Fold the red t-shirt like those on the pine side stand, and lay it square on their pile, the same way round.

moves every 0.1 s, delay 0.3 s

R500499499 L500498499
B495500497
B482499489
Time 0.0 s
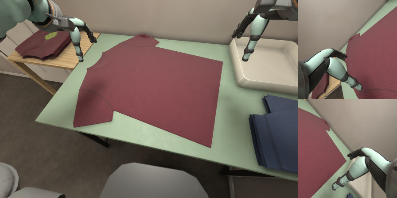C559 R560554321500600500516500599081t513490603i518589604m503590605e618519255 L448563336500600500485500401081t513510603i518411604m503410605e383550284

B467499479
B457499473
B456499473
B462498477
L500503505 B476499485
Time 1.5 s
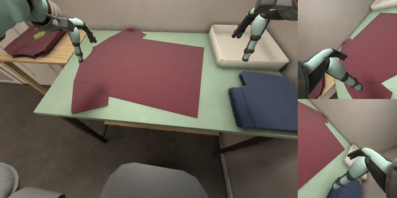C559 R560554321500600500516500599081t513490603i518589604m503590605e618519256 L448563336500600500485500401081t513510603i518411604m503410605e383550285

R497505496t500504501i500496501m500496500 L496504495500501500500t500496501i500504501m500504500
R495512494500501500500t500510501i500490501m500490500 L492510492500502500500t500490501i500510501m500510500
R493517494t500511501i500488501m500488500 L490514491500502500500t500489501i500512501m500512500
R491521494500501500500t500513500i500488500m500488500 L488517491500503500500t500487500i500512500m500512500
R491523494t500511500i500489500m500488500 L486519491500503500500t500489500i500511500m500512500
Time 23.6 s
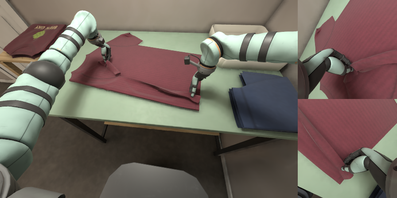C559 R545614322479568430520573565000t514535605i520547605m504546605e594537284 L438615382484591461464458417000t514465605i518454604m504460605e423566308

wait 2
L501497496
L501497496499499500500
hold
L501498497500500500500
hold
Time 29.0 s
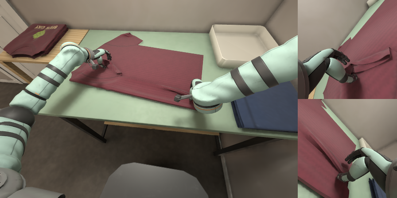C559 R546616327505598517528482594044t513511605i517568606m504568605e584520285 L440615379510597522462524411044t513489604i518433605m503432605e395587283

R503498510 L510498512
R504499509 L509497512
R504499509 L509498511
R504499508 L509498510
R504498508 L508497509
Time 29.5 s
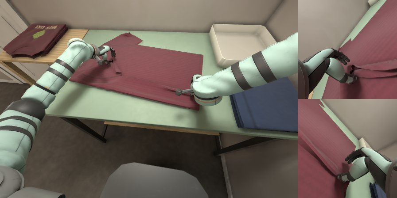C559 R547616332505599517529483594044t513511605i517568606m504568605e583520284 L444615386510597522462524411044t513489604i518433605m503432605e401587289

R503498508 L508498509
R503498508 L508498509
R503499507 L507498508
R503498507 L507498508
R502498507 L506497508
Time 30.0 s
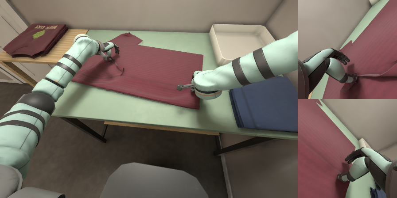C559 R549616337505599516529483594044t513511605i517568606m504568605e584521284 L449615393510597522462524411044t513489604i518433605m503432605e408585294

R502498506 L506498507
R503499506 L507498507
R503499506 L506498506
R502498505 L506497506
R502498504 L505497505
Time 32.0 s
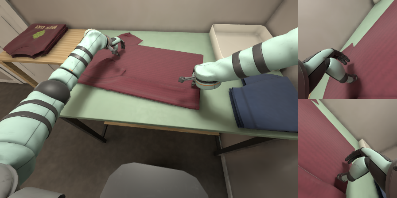C559 R551616346505599517529483594044t513511605i517568606m504568605e585523285 L456615403510597522462524411044t513489604i518433605m503432605e421581302

R500492499499499500500t500499500i500501500m500501500 L499490498499498500500t500501500i500499500m500499500
R500486499498497500500 L498482499498496501500
R500486499498496500500 L497481499498495501500
R500489499498496500500 L496485498498495501500
R499492500497496501500 L492490498497495501500
R497494501497496501500 L489493497497495501500
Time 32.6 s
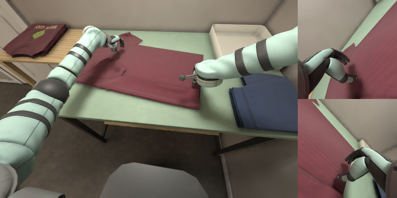C559 R551613346504599515527484595045t513511605i517568606m504568605e585521284 L455612403508597521464522409045t513489604i518432605m503432605e420579303

R494495502497496501500 L486494496497495501500
R492495503497496501500 L483494495497494501500
R488496504497495500500 L479494494498494501500
R485496505497495500500 L475494493498495501500
R483496505497497501500 L472496492498495500500
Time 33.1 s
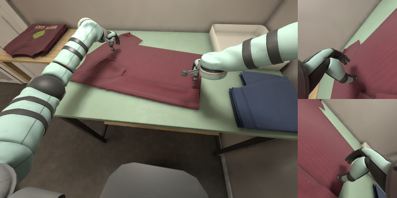C559 R549609347502599510519490598046t513510605i517568606m504569605e586518282 L449607402505599516473517405045t513490604i518432605m503432605e418576303

R482497506497497501500 L470496492498495500500
R481497507498497500500 L468497491498496501500
R479498507498498500500 L468497491498497500500
R479498507 L468497490499497500500
R480498507499499500500 L469497490
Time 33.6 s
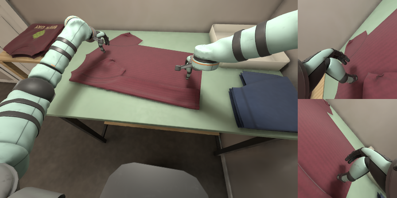C559 R541608350501600504512496599046t513510605i517568606m504569605e581518285 L435606399502599513483513402045t513490604i518432605m503432605e411576300

R482498506499499500500 L472498491499498500500
R485498505 L477498493
R492498503500500501500 L487497495500499501500
R499499500
hold
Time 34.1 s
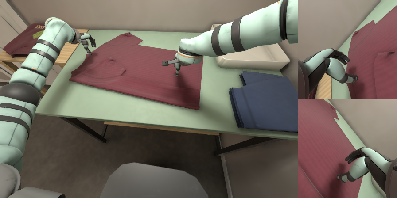C559 R530608354501600500509499600046t513510605i517568606m504569605e571520288 L417605395502599510488511401045t513490604i518432605m503432605e402575295

hold
hold
hold
B503500498
B512500492
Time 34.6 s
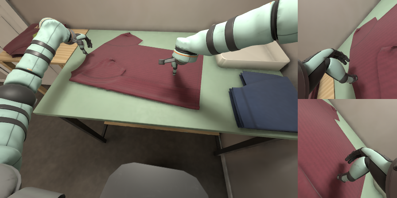C559 R527608355500600500509500600046t513510605i517568606m504569605e570521289 L414605394501599510489510401045t513490604i518432605m503432605e400575294

L501499500 B525499484
B536499477
B545499472
B549498469
B549498469
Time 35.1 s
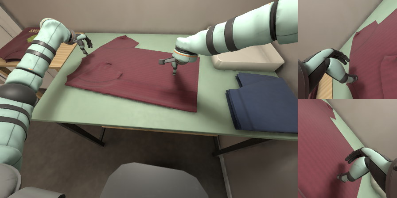C558 R528607357501600501509499600046t513510605i517568606m504569605e569522290 L414605395501599511489511401045t513490604i518432605m503432605e400575294

B546499470
B540499474
B530499481
B517499489
hold
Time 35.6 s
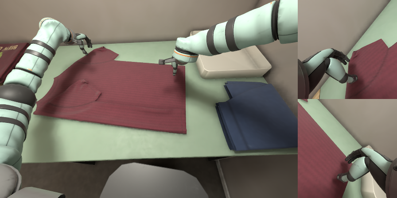C559 R527608355500600500509500600046t513510605i517568606m504569605e569521286 L414605393501599510489510401045t513490604i518432605m503432605e398575290

hold
hold
hold
hold
hold
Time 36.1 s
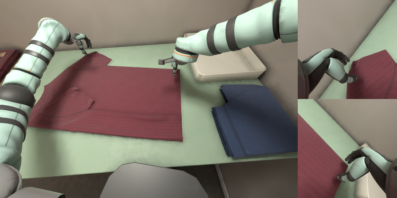C559 R527607355500600501509499600046t513510605i517568606m504569605e570520289 L413604393501599511489511401045t513490604i518432605m503432605e399575294

hold
hold
hold
hold
R502501502 L501501502498500500500
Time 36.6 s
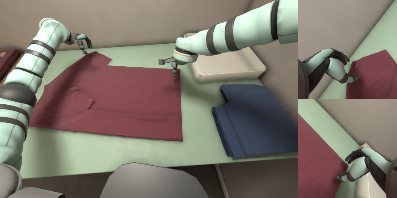C559 R527608355500600500509500600046t513510605i517568606m504569605e570521288 L414605394501599510489510401045t513490604i518432605m503432605e400575294

R503502504 L500504505497500500500
R503504505 L499506507496500501500
R503505505500501500500 L499507506496500501500
R503506504 L500508505496500501500
R503507504 L500510504497500501500
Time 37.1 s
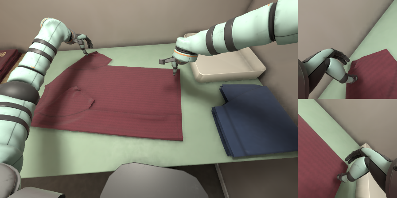C559 R528609357500600500509500600046t513510605i517568606m504569605e570522289 L413607395501600507489507401045t513490604i518432605m503432605e402574296

R502509502 L500510502498500501500
R501509501 L500510500
R501509500 L501510499499500500500
R501509499 L501509498
R501509498 L501507498
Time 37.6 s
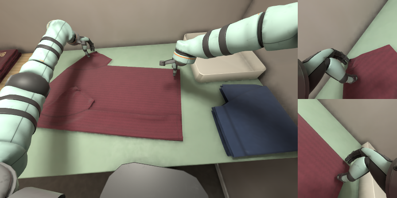C559 R529614360500600500510500600046t513510605i517568606m504569605e569527290 L412613399500600500489500401045t513490604i518432605m503432605e410571302

R501507498500500501500 L501506497
R501503498 L502502497
hold
L501497497
hold
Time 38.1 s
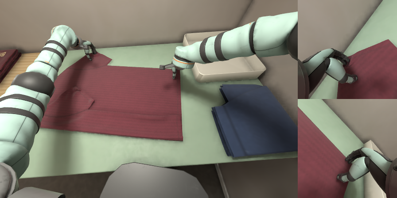C559 R529619360500600500510500600046t513510605i517568606m504569605e568531292 L412619399500600500489500401045t513490604i518432605m503432605e413572303

R500499499
hold
hold
L502497497
hold
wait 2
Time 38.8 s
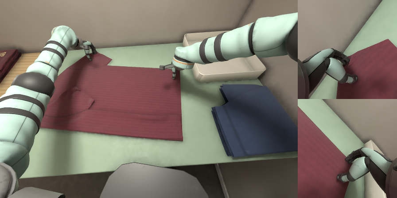C559 R529619360500600500510500600046t513510605i517568606m504569605e568531292 L412619399500600500489500401045t513490604i518432605m503432605e413572303

R501499498 L501498497
R501500498 L502500497
R501500499 L502501497
R501500499 L501500497
L501501497
R501501499 Lm501500501
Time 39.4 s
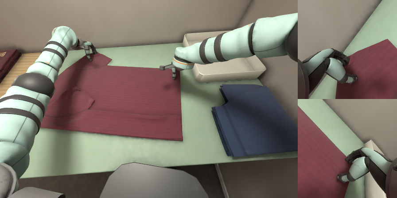C559 R529620360500600500510500600046t513510605i517568606m504569605e568531292 L413620399500600500489500401045t513490604i518432605m503432605e413572302

hold
Lt500501501i500500501
L501501498
Rt500500499i501500499
R501501499
hold
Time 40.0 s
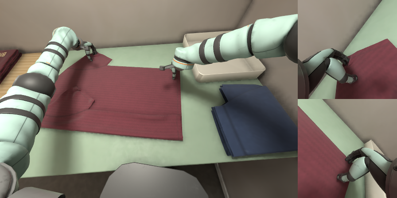C559 R529620360500600500510500600046t513510605i517569606m504569605e568532292 L413620399500600500489500401045t513490604i518431605m504431605e413573303

hold
Rt500506501i500495501m500495501 Lt500496500i500505500m500505500
L501501497
Ri500495500m500495500 Li500506500m500505500
Rt500505500i500495500m500494500 Lt501496500i500507500m500505500
Ri500495500m500494500 Lt501495499i500507499m500505500
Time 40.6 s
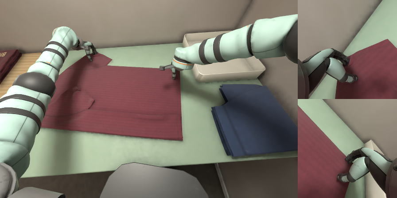C559 R529620361500600500510500600043t513512604i518567605m504568605e568532292 L413620399500600500489500401043t512489605i518433606m504434605e414572303

Rt500505500i500495500m500495500 Li500508499m500505500
Rt500505500i500495500m500495500 Lt500495500i500507500m500505500
Rt500505500i500495500m500495500 Lt500495500i500505500m500505500
Rt500507500i500495500m500495500 Li500506500m500505500
R501501499t500507499i500494500m500495500 Lt500494500i500507500m500505500
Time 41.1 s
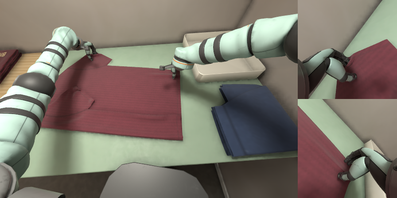C559 R529620360500600500510500600033t513514605i518560605m504561605e568532292 L413620399500600500489500401031t513485604i518441605m504440605e414572303

R501500499t500508499i500494500m500495500 Li500507500m500505500
Rt500508499i500494500m500495500 Lt500494500i500508499m500505500
Ri500494500m500495500 Lt500494500i500506499m500505500
R501501499t500505500i500493500m500495500 L500501497t500494500i500503499m500506500
Rt500505500i500493500m500494500 Lt500493500m500506500
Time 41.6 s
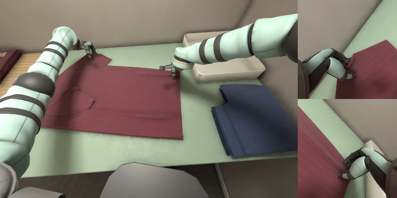C559 R529620360500600500510500600023t513519605i518554606m504554605e568532292 L413620399500600500489500401020t513479605i518446606m504447606e414572303

Rt500506500i500491499m500494500 Lt500493500m500506500
Rt500507500i499490498m500494500 Lt500492499m500506500
Rt500508499i499491497m500494499 Lt500491499m500506499
Rt500503499m500494499 Lt500491499i500499500m500506499
Rm500494499 Lt500492499
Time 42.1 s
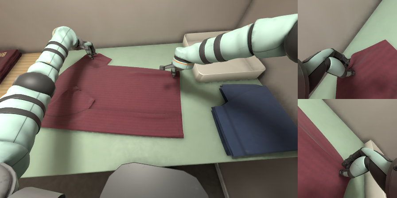C559 R529620360500600500510500600009t513524605i519546607m504546606e568532292 L413620399500600500489500401008t513474606i518451605m504455606e414572303

Rt500511497m500498498 L501502498t501490497i500504499m500503498
Rt502523492i499490495m500495496 Lt502478491i499513496m500508496
Rt503533485i498483491m500492494 Lt504468483i498519491m501512493
Rt504534483i498481489m501490494 L500501498t504466482i498519491
Lt504467481m502512493
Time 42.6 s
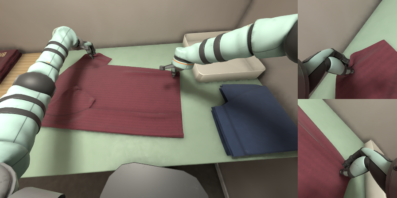C559 R529620360500600500510500600002t513526605i518540605m504541605e568532293 L413620399500600500489500401000t513468606i518453605m503458606e414572303

hold
Rt504534484
Rt504534483 L501501498
hold
Rt504534483i497481489 L501502498
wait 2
Rm503490495
R501499499 L501500497
R501497499 L501496496501500500500
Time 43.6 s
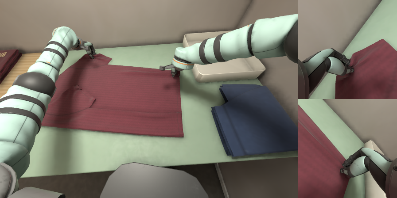C559 R529620360500600500510500600000t513528605i518540605m502541605e568532293 L413620399500600500489500401000t514467605i519455605m504459606e414572304

R500494498501501500500 L500491495
R500491496 L500487494501501500500
R501490495501500499500i497480489 L500484492502501500500
R501491495501500499500t504534483 L500484491502500500500
R500491495501500500500 L500484491502500499500
R500491495501500500500i497479488m503490495 L500484491502500499500
